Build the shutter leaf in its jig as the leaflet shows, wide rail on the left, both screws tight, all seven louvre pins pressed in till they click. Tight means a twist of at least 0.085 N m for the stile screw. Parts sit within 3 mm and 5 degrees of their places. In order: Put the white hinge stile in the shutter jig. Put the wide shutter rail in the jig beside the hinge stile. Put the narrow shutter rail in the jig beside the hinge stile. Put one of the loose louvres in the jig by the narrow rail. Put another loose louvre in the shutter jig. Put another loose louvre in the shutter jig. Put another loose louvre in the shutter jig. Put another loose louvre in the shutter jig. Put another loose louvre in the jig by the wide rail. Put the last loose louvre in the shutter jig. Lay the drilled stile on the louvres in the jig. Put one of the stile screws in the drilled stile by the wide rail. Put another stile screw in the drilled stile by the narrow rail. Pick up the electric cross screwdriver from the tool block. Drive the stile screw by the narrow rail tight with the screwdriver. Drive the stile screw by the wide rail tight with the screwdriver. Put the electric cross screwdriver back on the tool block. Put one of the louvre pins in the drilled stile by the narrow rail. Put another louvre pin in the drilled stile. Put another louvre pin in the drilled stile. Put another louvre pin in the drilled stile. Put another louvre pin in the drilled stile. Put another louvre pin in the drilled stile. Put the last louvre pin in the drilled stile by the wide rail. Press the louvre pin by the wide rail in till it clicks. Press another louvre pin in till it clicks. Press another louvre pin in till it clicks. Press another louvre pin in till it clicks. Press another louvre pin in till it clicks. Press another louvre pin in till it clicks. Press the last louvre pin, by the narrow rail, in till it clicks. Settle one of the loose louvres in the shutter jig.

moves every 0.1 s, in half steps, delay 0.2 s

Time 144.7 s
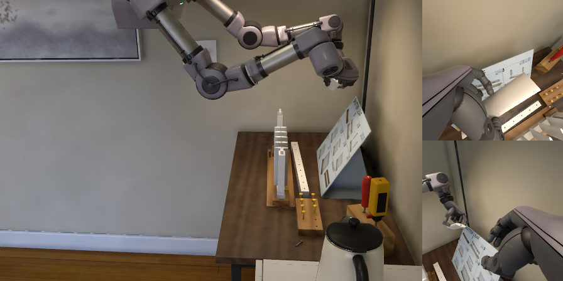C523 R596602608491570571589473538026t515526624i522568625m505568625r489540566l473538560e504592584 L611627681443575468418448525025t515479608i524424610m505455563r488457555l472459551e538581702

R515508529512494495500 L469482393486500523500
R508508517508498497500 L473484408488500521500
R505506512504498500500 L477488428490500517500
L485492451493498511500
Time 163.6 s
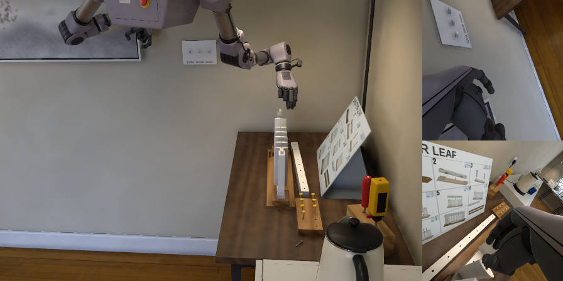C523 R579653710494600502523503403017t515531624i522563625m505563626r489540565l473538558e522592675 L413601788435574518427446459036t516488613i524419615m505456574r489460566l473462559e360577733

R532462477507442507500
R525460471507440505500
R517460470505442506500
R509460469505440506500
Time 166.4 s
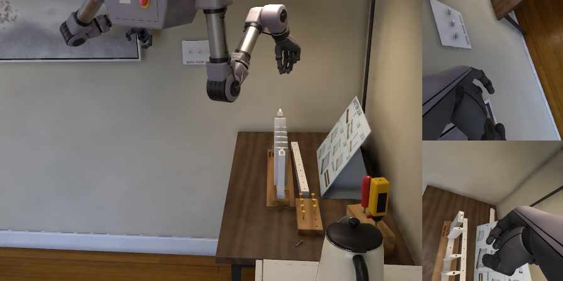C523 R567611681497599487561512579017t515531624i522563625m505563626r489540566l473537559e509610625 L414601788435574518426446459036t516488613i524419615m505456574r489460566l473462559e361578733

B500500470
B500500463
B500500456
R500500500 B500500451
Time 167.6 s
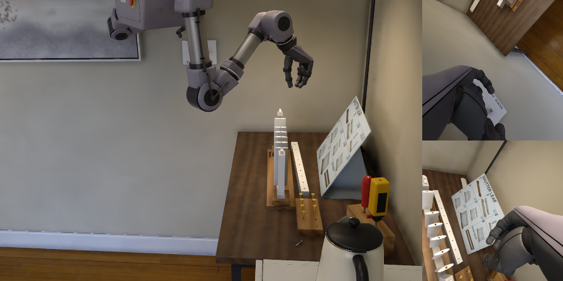C523 R568611630492599490588512546017t515531624i522563625m505563626r489540566l473537559e494610604 L476601792449574544416446494036t516488613i524419615m505456574r489460566l473462559e402578763

B500500416
B500500415
B500500415
B500500413
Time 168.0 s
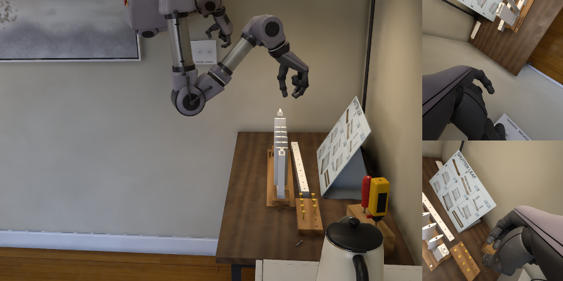C523 R560611602489599493597512523017t515531624i522563625m505563626r489540566l473537559e481610596 L509601782461574555417446515036t516488613i524419615m505456574r489460566l473462559e431579772

B500500415
B500500415
B500500417
B500500419
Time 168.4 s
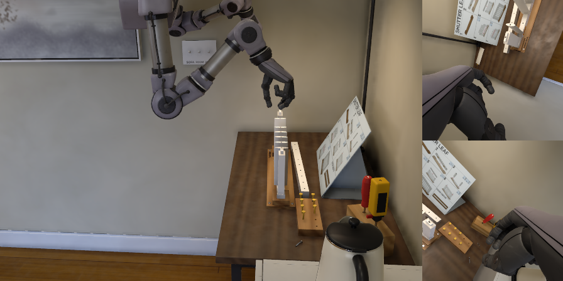C523 R544611577488599496599512497017t515531624i522563625m505563626r489540566l473537559e466610590 L541601764476574563424446535036t516488613i524419615m505456574r489460566l473462559e462579774

B500500421
B501500425
B501500429
B500500432
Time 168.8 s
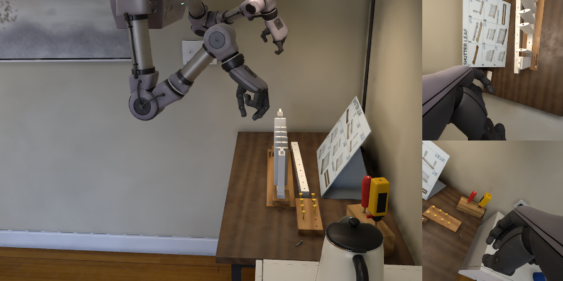C523 R524611557487599499596512474017t515531624i522563625m505563626r489540566l473537559e451610589 L565601739492574567434446552036t516488613i524419615m505456574r489460566l473462559e492579768

B499500437
B500500442
B500500448
B500500454
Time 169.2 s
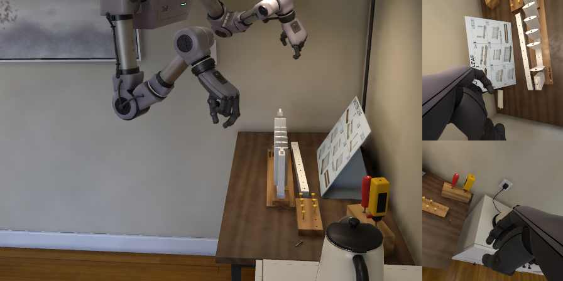C523 R504611545487599501589512456017t515531624i522563625m505563626r489540566l473537559e439610591 L580601716505574567446446564036t516488613i524419615m505456574r489460566l473462559e514579758

B500500459
B500500466
B500500473
B500500480
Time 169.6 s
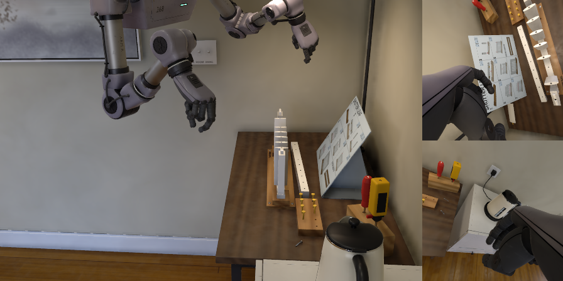C523 R489611540487599503582512444017t515531624i522563625m505563626r489540566l473537559e431610593 L588601698514574566455446571036t516488613i524419615m505456574r489460566l473462559e529578748

B500500487
B500500493
hold
hold
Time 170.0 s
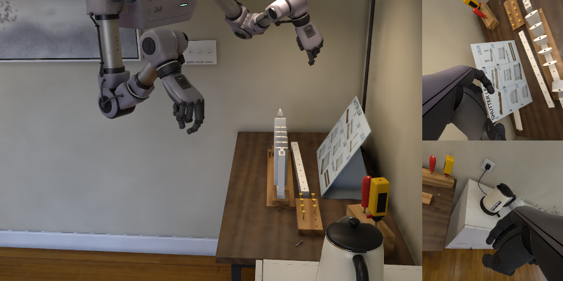C523 R483611538487599503579512440017t515531624i522563625m505563626r489540566l473537559e427610595 L590601691518574565459446573036t516488613i524419615m505456574r489460566l473462559e535578743

hold
R500502500 L500502500
R500508500e500508500 L500508500e500508500
R500516500e500518500 L500516500e500516500
R500524500e500526498 L500524500e502524500
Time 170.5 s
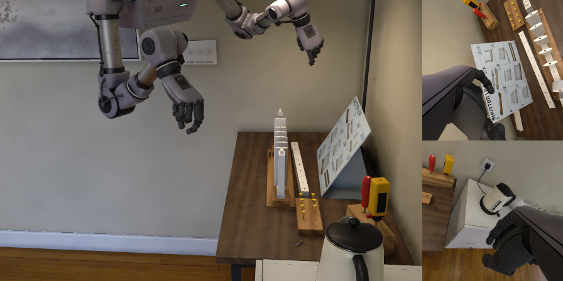C523 R483611538487599503579512440017t515531624i522563625m505563626r489540566l473537559e427610595 L590601691518574565459446573036t516488613i524419615m505456574r489460566l473462559e535578743

R500530500e500532498 L500530500e502530500
R500536500e500538500 L500536500e502538500
R500542500e498540502 L500542500e498546496
R500550500e494542505 L500550500e491556491
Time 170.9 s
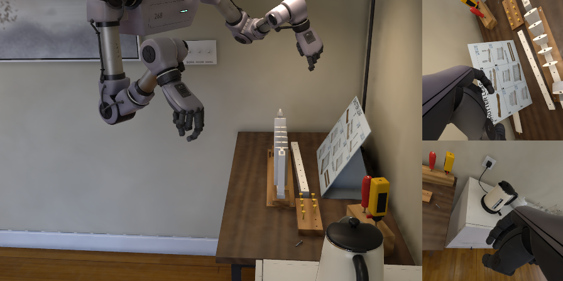C523 R483617538487599503579512440017t515531624i522563625m505563626r489540566l473537559e427615595 L590607691518574565459446573036t516488613i524419615m505456574r489460566l473462559e535583743

R500550500e494542505 L500550500e491554493
R500546500e496542502 L500546500e496548496
R500542500e498542500 L500542500e500544498
R500540500e500542500 L500540500e500542500
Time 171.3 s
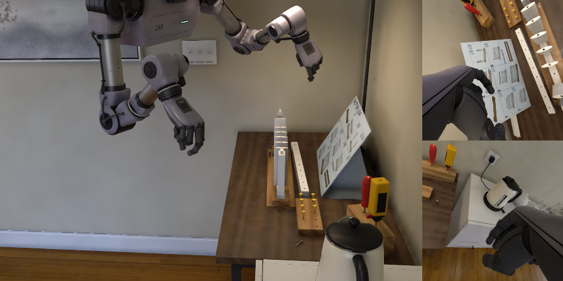C523 R483627538487599503579512440017t515531624i522563625m505563626r489540566l473537559e426624596 L590617691518574565459446573036t516488613i524419615m505456574r489460566l473462559e534594742

R500540500e500542500 L500540500e500542500
R500542500e500542500 L500542500e500544500
R500540500e500542500 L500540500e502540502
R500542500e500542500 L500542500e500542500
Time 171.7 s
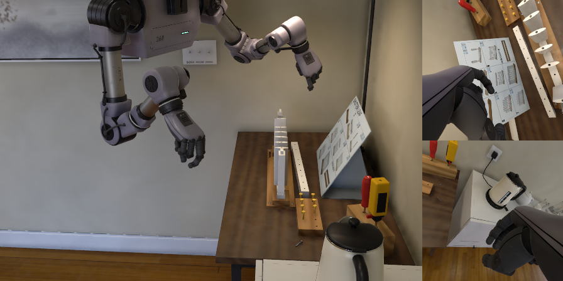C523 R483636538487599503579512440017t515531624i522563625m505563626r489540566l473537559e426633596 L590626691518574565459446573036t516488613i524419615m505456574r489460566l473462559e534603741

R500540500e500542500 L500540500e500542500
R500544500e500542500 L498544500e498546498
R500540500e500542500 L500542500e500542500
R500542500e500542500 L500542500e502540502
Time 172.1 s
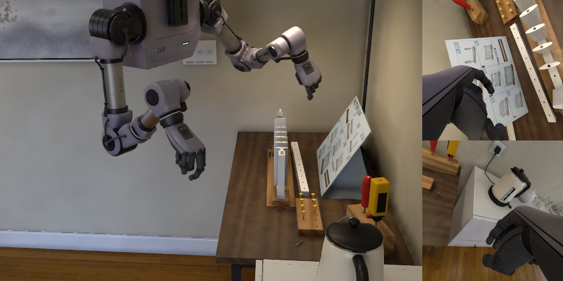C523 R483645538487599503579512440017t515531624i522563625m505563626r489540566l473537559e426642596 L590635691518574565459446573036t516488613i524419615m505456574r489460566l473462559e534612741

R500540500e502544498 L500540500e502540502
R500542500e500542500 L500542500e500544500
R500542500e500542500 L500542500e500542500
R500542500e500542500 L500540500e502540502
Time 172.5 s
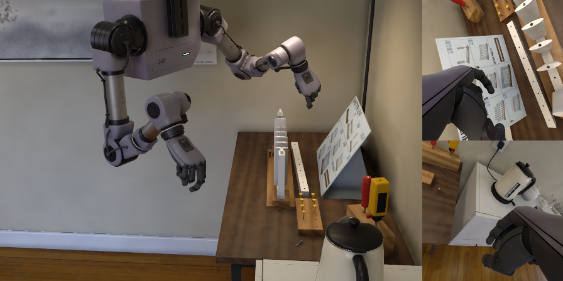C523 R483654538487599503579512440017t515531624i522563625m505563626r489540566l473537559e426651596 L590644691518574565459446573036t516488613i524419615m505456574r489460566l473462559e534621742

R500542500e500542500 L500542500e500544500
R500542500e500542500 L500542500e500544500
R500544500e500542502 L500544500e498544498
R500542500e500542500 L500542500e500542500
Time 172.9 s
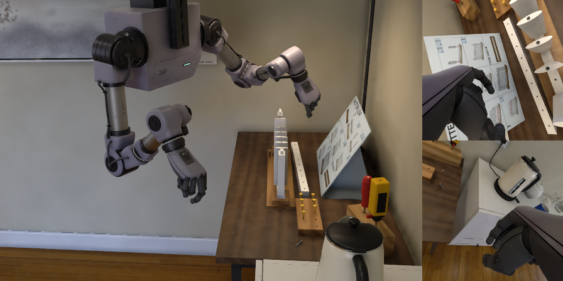C523 R483663538487599503579512440017t515531624i522563625m505563626r489540566l473537559e426660596 L590653691518574565459446573036t516488613i524419615m505456574r489460566l473462559e534630741

R500540500e500542500 L500540500e500542500
R500538500e502542498 L500538500e502538502
R500540500e502542500 L500540500e502540502
R500540500e500542500 L500540500e500540502
